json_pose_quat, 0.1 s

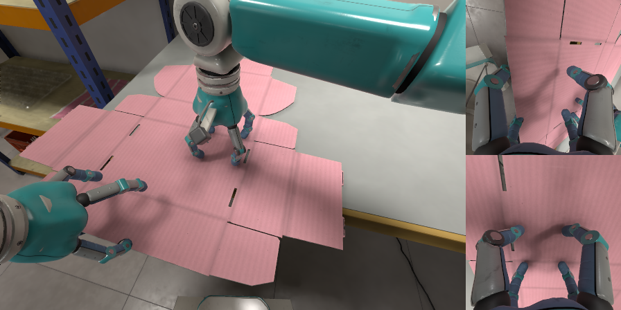R 422 28 794, 1 0 -100, 84 53 1, 78, tips 0 -46 123, 45 0 122, 0 45 123, -47 0 122. L 284 184 800, 54 -19 -82, 74 57 36, 96, tips 0 54 123, 56 0 123, 0 -55 123, -55 0 123. Base. Head 1 51. Camera 150 1 1094, 63 2 -78, 2 -100 0
{"right": {"position": [0.422, 0.028, 0.794], "rotation": [0.003, 0.482, 0.876, 0.002], "gripper": 0.078, "thumb": [0.000, -0.046, 0.123], "index": [0.045, 0.000, 0.122], "middle": [0.000, 0.045, 0.123], "ring": [-0.047, 0.000, 0.122]}, "left": {"position": [0.284, 0.184, 0.800], "rotation": [0.298, 0.462, 0.834, 0.050], "gripper": 0.096, "thumb": [0.000, 0.054, 0.123], "index": [0.056, 0.000, 0.123], "middle": [0.000, -0.055, 0.123], "ring": [-0.055, 0.000, 0.123]}, "base": [0.000, 0.000, 0.000], "head": [0.024, 0.889]}

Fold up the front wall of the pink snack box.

{"right": {"position": [0.421, 0.026, 0.780], "rotation": [0.000, 0.482, 0.876, 0.000], "gripper": 0.079, "index": [0.046, 0.000, 0.124], "middle": [0.000, 0.047, 0.124], "ring": [-0.046, 0.000, 0.123]}, "left": {"position": [0.296, 0.182, 0.830], "rotation": [0.261, 0.470, 0.843, 0.037], "thumb": [0.000, 0.055, 0.123], "index": [0.055, 0.000, 0.123]}}
